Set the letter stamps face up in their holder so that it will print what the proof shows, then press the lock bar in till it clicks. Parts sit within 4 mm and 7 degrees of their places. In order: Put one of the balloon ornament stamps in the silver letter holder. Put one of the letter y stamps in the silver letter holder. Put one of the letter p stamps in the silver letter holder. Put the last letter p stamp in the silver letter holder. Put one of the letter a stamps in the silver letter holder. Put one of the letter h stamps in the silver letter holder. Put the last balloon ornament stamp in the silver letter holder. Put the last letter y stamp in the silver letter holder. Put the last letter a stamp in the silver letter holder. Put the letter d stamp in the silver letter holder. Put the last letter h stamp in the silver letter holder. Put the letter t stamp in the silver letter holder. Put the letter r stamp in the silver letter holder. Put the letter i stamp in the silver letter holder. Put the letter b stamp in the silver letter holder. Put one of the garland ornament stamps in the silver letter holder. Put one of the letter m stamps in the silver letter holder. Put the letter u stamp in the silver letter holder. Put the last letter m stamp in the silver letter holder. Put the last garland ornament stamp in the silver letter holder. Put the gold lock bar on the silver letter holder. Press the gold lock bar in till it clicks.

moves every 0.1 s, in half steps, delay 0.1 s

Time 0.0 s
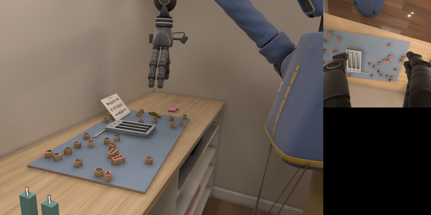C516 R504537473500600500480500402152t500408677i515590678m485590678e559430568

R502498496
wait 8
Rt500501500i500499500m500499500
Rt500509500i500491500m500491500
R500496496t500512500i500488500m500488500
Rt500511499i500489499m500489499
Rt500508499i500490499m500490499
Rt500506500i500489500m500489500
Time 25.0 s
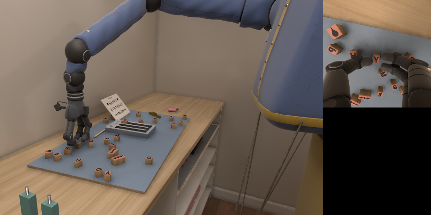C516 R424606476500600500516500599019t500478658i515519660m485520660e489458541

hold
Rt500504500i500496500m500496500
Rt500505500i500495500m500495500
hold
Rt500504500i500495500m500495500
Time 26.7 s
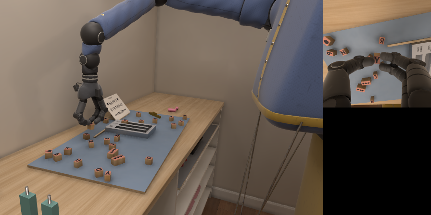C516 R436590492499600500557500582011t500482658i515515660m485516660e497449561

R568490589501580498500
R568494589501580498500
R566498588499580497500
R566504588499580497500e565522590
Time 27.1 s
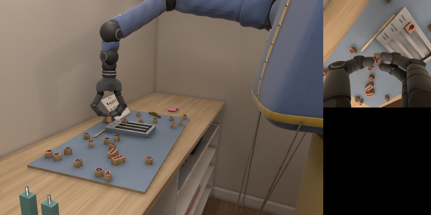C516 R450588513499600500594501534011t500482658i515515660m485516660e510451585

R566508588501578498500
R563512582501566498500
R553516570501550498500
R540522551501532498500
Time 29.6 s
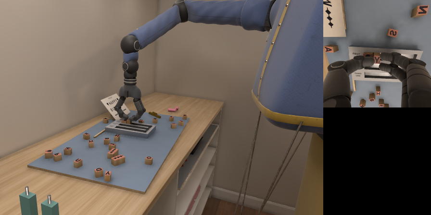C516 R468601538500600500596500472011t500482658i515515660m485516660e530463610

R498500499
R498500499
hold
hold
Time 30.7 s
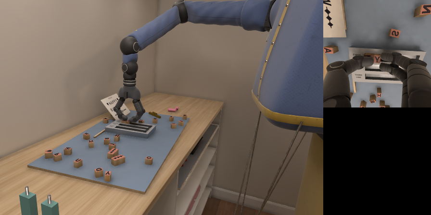C516 R467602538500600500596500472015t500480658i515517660m485517660e530464610

Rm500501500
hold
R501492498
R501482498
R508466502500508500500
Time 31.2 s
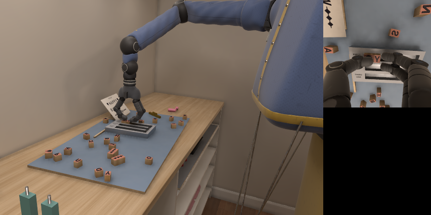C516 R467602538500600500596500472018t500479658i515519660m485519660e530464610

R519452508500522500500
R530450516500544500500e534478525
R539460521500566500500
R541472525501578498500
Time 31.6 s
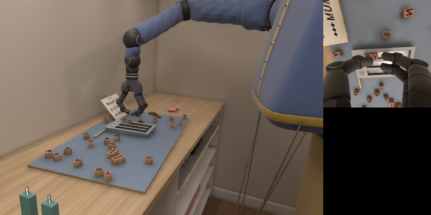C516 R471593540500600500590500455018t500479658i515520660m485519660e535459614

R541480525501582498500
R541486525501584498500e545510535
R543488526499586497500e547508535
R545488526499588497500e548510533
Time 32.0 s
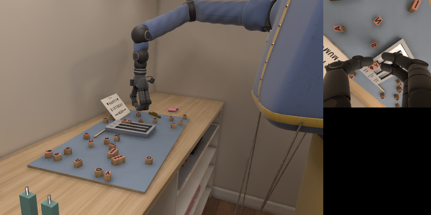C516 R480589546499600500547500412018t500479658i515520660m485519660e545461621

R546490525500584500500e549512531
R543492526500584500500e548512528
R545494526501586498500e547514527
R545496526499586497500e549516527
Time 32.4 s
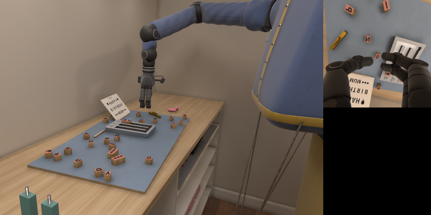C516 R489587553499600500483500401018t500479658i515520660m485519660e556462628

R543498526498586499500e552514526
R545500526500586500500e555514528
R545500526500586500500e555514525
R545502526501586498500e553516524
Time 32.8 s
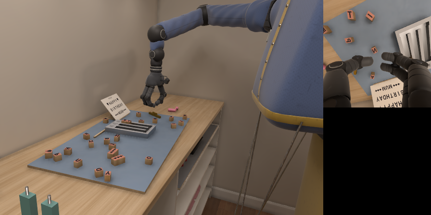C516 R499587559500600500427500432018t500479658i515520660m485519660e567465634

R545504526501586498500e550516520
R543506526500584500500e555516521
R544508524500584500500e558516522
R541510525498580499500e558514520
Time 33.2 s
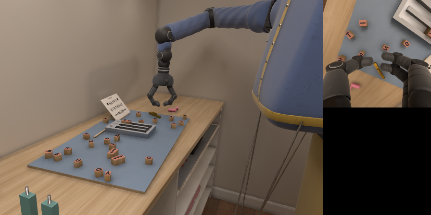C516 R508589565500600500400500491018t500479658i515520660m485519660e578468639

R543516526498574499500
R540524522500558500500
R532528517500534500500
R521524511501516498500
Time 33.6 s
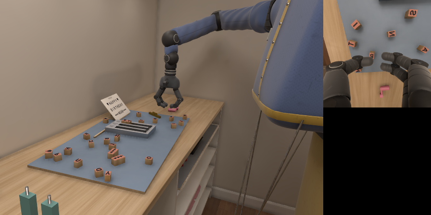C516 R517593571500600500410500544018t500479658i515520660m485519660e589471642

R511514506
R503506499
hold
hold
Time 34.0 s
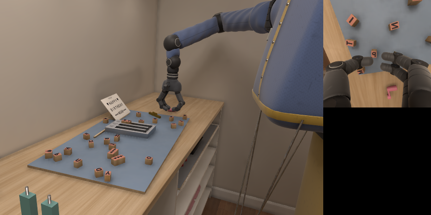C516 R520597573500600500414500550018t500479658i515520660m485519660e591473643

hold
hold
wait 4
R506506494
R508514493
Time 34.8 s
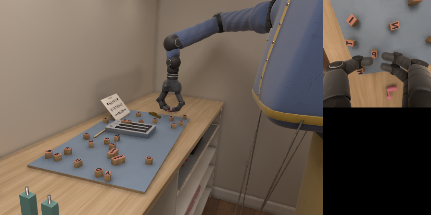C516 R520597573500600500413500550018t500479658i515520660m485519660e592473643

R511522492
R508526493
R507524495
R505518496
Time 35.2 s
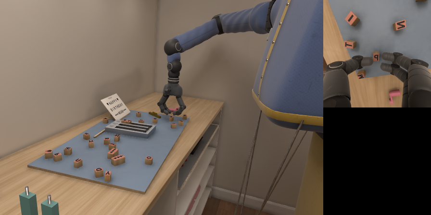C516 R522603572501600500413501550018t500479658i515520660m485519660e591476643

R501510498
R501506498
hold
hold
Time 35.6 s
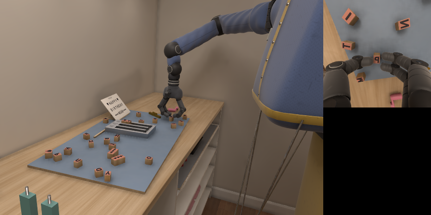C516 R522606572501600500413500550018t500479658i515520660m485519660e590477642

hold
Rt500505501i500495500m500495500
hold
Rt500505500i500495500m500495500
Rt500501500i500495500m500495500
Rt500501499i500498499m500498499
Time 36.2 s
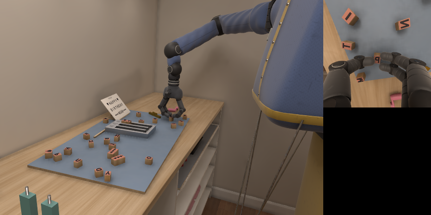C516 R522606572500600500413500550011t500483659i515516661m485516661e590477642

Rt500503497i500497498m500497498
R501494498
R501482498t500505497i500497498m500496498e509490505
R498464495500494500500e505482503
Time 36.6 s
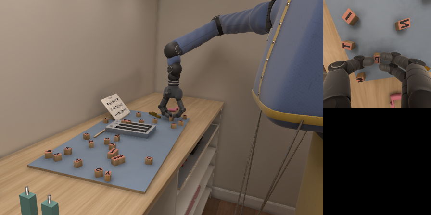C516 R522605572500600500413500550011t500482659i515515661m485515661e590477642

R492444489500482500500e502480501
R481440481500464500500e490476497
R470454475502440501500e472476494
R463468471502422501500
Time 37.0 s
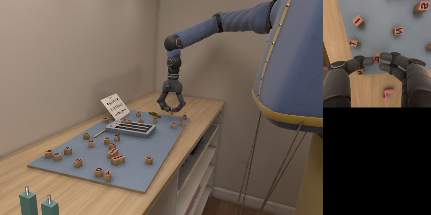C516 R520596570500600500407500537010t500482659i515515661m485515661e590472642

R462476470501416498500
R464484469501414498500e450490482
R462482470500414500500e456482485
R463486468500414500500
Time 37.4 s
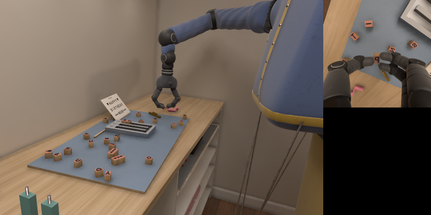C516 R511591564500600500403500476010t500482659i515515661m485515661e579469639

R463488468502414501500
R463492468502416501500e457492483
R460492469499416502500e457486479
R460494469499414502500
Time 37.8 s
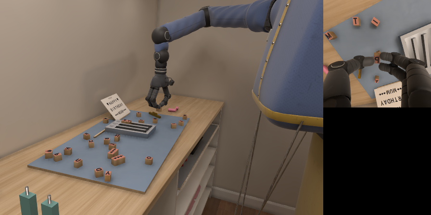C516 R503589558500600500438500422010t500482659i515515661m485515661e567466634

R463496468502414501500
R463496468502416501500
R461498467499414502500e459490475
R463500468499414502500e458488473
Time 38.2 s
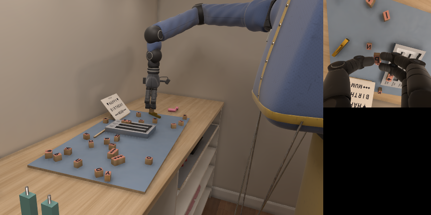C516 R493588552500600500499500400010t500482659i515515661m485515661e557464629

R463500468502414501500e457492474
R461500467502416501500e454494471
R461504467499416502500e459494471
R462506470499418502500e460496469
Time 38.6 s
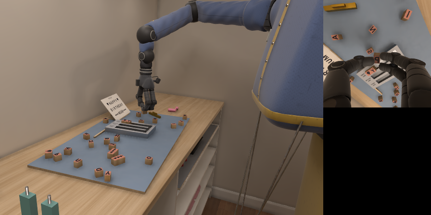C516 R485589545500600500560500420010t500482659i515515660m485515661e546461622

R463508471501426503500e462498470
R464514469501442503500
R469522474500464500500
R478520481500482500500
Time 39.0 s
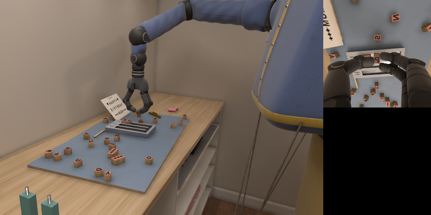C516 R476592539500600500593500463010t500482659i515515660m485515661e537460615

R490512490
R500504496
hold
hold
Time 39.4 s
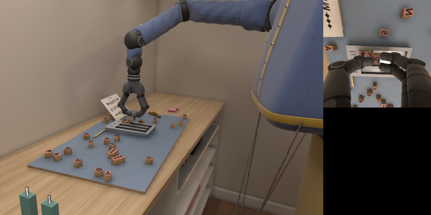C516 R473596537500600500596500470010t500482659i515515660m485515661e533462612

R501498498
hold
hold
hold
hold
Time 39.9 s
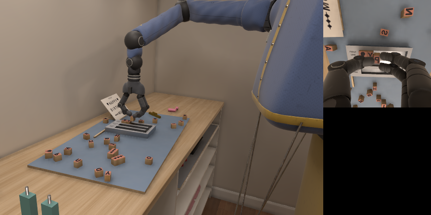C516 R473596537500600500595500470010t500482659i515515660m485515661e533462612

R504500497500498500500
R504502497500496500500
R501506498500496500500
R501510498500496500500
R501514498
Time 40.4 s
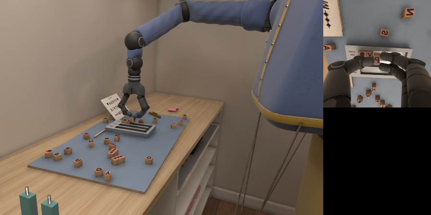C516 R473597537500600500596500472010t500482659i515515660m485515661e533462612

R501512498
R501510498
R501510498
R499510497
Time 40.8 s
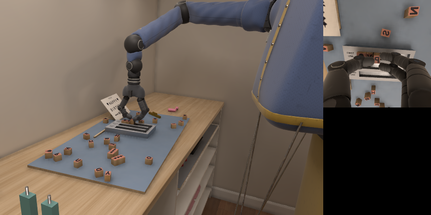C516 R473600537500600500596500473010t500482659i515515660m485515661e532464612

R498508499t500504499
R498502499
hold
R501498498
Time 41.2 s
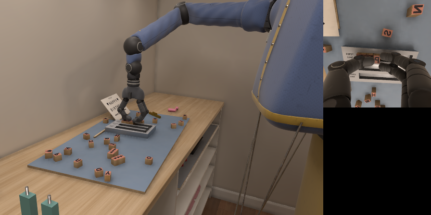C516 R472602537500600500596500473010t500482659i515515660m485515660e532466612

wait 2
Rt500502499i500498499m500498499
Rt500500499i500499500m500499500
Rt500498500i500502500m500502500
Rt500497500i500503500m500503500
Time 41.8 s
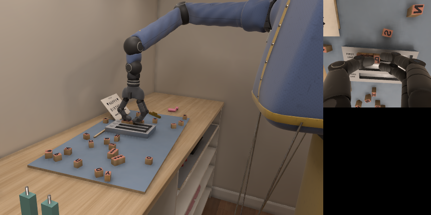C516 R472602537500600500596500473011t500482659i515515660m485515661e532466612

Rt500495501i500505500m500505500
Rt500493501i500506500m500506500
Rt500494500
Rt500495500
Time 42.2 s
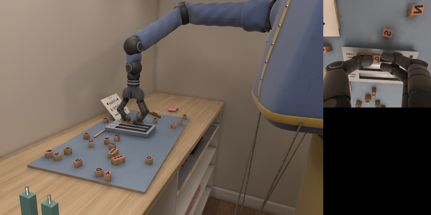C516 R472602537500600500596500473019t500478659i515520660m485520661e532466612

hold
Rt500499500
R502492496
R502482496
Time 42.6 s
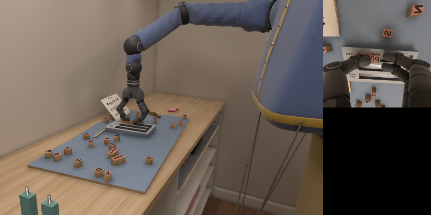C516 R472602537500600500596500473026t500474659i515522660m485522661e532466612

R495466488502504501500t500502500
R484454471500508500500e483476482
R466450445500524500500t500502500e463478464
R448456420500548500500e444490445
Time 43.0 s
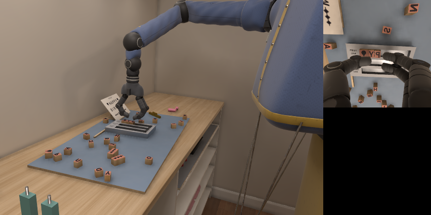C516 R470596534500600500596500470025t500475659i515522660m485522661e531462610

R437468402501566498500
R431476392501578498500
R430482389500584500500
R432488390500586500500e430522410
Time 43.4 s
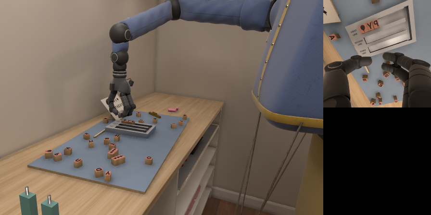C516 R457589515500600500572500431024t500476659i515522660m485522661e516462595

R433492393500584500500e434500403
R430494389499584502500e435492392
R432498390500584500500e438488383
R431500392502584501500e445506386
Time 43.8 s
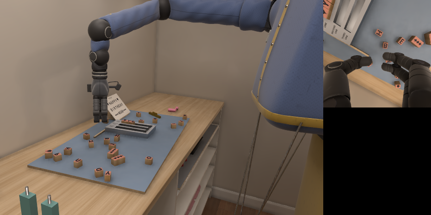C516 R441588491501600500515500401024t500476659i515522660m485522661e501463572

R429504391501584503500e452526387
R430512394499584502500e457522381
R435516401499574502500e464526385
R441520407501558503500e471538393
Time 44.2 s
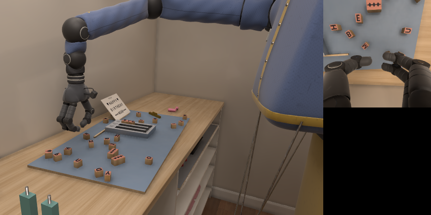C516 R426589468501600500454501411024t500476659i515522660m485522661e490465546

R455524428501538503500
R469528452501518503500
R483524473498506504500
R494514490
